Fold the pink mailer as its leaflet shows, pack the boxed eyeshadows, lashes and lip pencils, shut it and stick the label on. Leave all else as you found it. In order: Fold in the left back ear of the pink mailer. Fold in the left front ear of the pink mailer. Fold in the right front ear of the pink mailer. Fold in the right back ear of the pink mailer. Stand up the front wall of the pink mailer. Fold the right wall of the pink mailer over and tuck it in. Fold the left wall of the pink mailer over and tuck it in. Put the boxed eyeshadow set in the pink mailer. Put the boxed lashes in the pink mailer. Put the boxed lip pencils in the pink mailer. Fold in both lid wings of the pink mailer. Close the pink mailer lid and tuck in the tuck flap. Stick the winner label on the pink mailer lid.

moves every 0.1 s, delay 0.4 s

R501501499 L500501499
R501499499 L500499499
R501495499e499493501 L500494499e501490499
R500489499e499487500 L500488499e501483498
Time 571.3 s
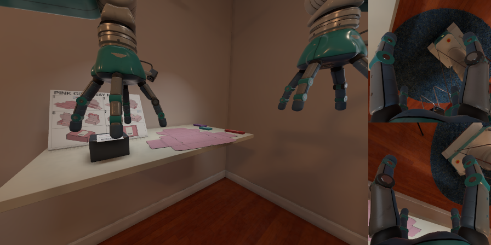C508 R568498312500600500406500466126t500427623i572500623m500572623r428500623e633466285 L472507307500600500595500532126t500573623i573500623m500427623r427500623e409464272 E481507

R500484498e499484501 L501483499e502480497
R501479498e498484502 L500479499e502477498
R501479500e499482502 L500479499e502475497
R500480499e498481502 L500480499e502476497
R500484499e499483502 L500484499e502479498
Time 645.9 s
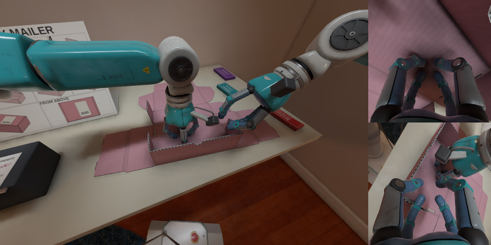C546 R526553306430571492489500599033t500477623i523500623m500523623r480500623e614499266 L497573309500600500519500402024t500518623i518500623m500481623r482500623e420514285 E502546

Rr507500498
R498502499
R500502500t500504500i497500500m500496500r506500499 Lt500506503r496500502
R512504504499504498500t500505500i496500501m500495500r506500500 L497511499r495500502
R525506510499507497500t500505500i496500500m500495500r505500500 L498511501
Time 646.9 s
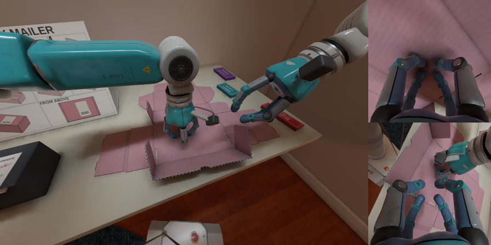C546 R531545303430571495493501600026t500481623i520500623m500520623r479500623e620493262 L497573309500600500519500402025t500519623i519500623m500481623r481500623e421514285 E502546

R526518514500507497500t500505500i494500500m500494500r506500500
R524521514499507497500t500505500i494500500m500494500r506500500
R524522514499506496500t500505500i494500499m500494499r506500499
R523523514499506496500t500505500i494500499m500494499r506500499 Lm500495502
R523524514499506497500t500503498i494500497m500494497r506500497 Lt500505502
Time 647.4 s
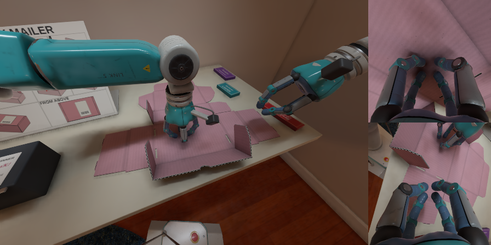C546 R549549311433574505508501600012t500488623i514500623m500513624r486500624e626489255 L497573309500600499518499402025t500520623i519500623m500482623r481500623e421513286 E502546

R522525514499506497500t500505497i492500496m500492496r508500496
R520523513499505497500t500505497i492500496m500492496r509500496
R511519507499503497500 Li508500502
R501515501 Lm500494502
R495514499500501499500r508500496
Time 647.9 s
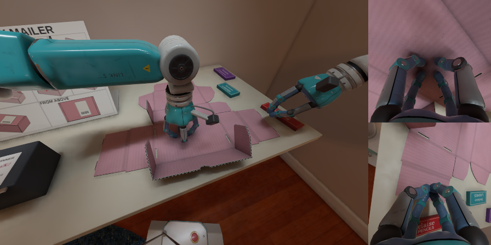C546 R564559320437577513520500598001t500493624i508500624m500507624r492500624e626493253 L497573309500600499518499402025t500520623i519500623m500482623r481500623e421513286 E502546

R494513499 Lt500504502
R495509500
R497505500 Li506500503
Rr507500496 Lm500493502
hold
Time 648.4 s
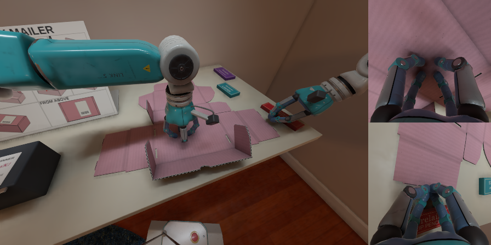C546 R571570324440579516526500596000t500493624i508500624m500507624r493500624e624497253 L497573309500600499518499402025t500520623i520500623m500482623r481500623e421513286 E502546

Rm500493496
hold
R497503499 Li506500503
R494503500t500504498r506500497 L500512501
R491503500t500508495i487500492m500487492r513500492 L503513502
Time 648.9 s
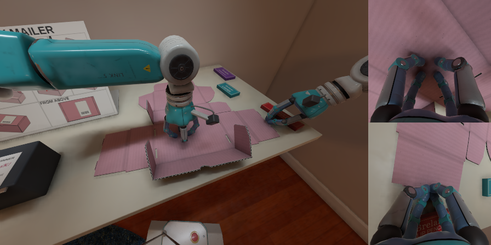C546 R570572324440578516527500596000t500493623i508500624m500507624r493500624e624499254 L497573309500600500518500402026t500520623i520500623m500481623r481500623e421513286 E502546

R491503500t500511492i482500488m500482488r518500488 Lt500503501m500495501
Rt500506496i490500494m500490494r510500494 Li507500502m500496501
Rt500506497i490500495r510500495 Lm500497501r500500501
Li508500502r502500500
Rm500490495 Lm500498501
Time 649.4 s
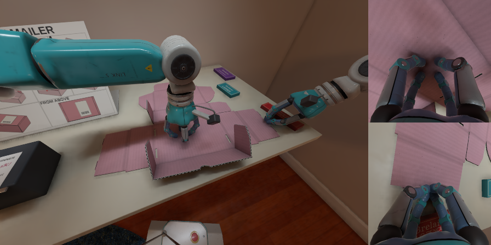C546 R569572325441579517527500596000t500494623i507500624m500506623r493500624e623499254 L498573310500600500519500402027t500520624i518500623m500479623r478500624e422513286 E502546

R493500500499499500500r511500495 Lt500500501i504500501m500499500
R492498500 Lt500495498i495500498m500506497r508500497
R492495500499498500500t500507497 Lt500491496i489500495m500512495r513500495
R491491499r512500494 Lt500489495i485500493m500515493r517500493
R491489499500498500500 Lt500490496i486500493m500514494r515500493
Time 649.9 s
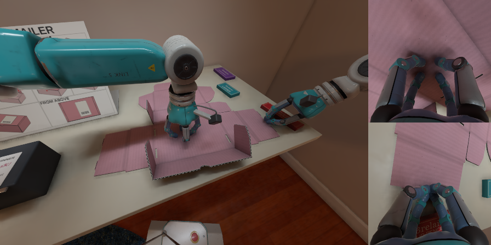C546 R569572325441579517527500596000t500494623i507500624m500506623r493500623e623499254 L498573310499600500519500402028t500520623i519500623m500479623r476500623e423513286 E502546

R490489498500498500500i489500494e500499500 Lt500496499i492500496m500508497r508500497
R491489498500497500500 Lt500501502i499500500m500502500r501500500
R490488498499497500500 Lt500504504i502500502m500498502r497500503
R488489498499497500500t500504498i492500497m500493497r509500496 Lt500506504i505500503m500496503r495500503
R486489497 Lt500507505i506500504m500494504r494500504
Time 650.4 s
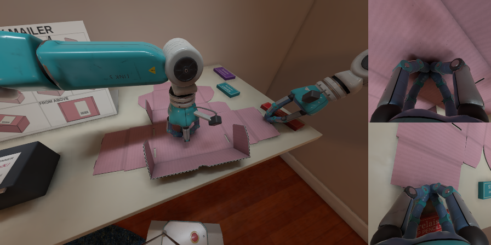C546 R568569324441579515525500597000t500494623i507500624m500506623r492500624e623497254 L498574310500600499519499402007t500510618i508500618m500490618r489500618e422514285 E502546

R485490497500498500500i493500497m500494497 Lt500508505i507500504m500493504r493500504
R484491497500497500500m500493496 Li508500504r492500504
R487495497 L497508500t500508505i508500504m500492504
Rt500504497 Li508500504
R491502498i493500496 Lt500508505i508500504m500492504r493500504
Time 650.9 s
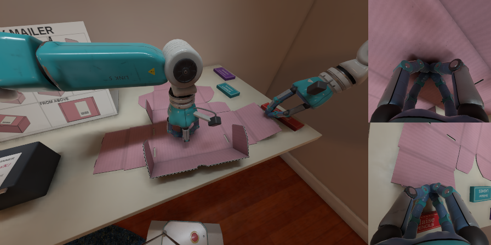C546 R566563324440579513521500598000t500494624i508500624m500506624r491500625e624493256 L498575310500600500519500402004t500509618i508500618m500492618r491500618e422514285 E502546

Lt500508504r493500504
R490501498499499500500 Lt500509504i508500504
R484497497499496500500m500494497 L499511500
R477493496499493501500r508500496 L500513501
R472493495499492501500 Lr493500503
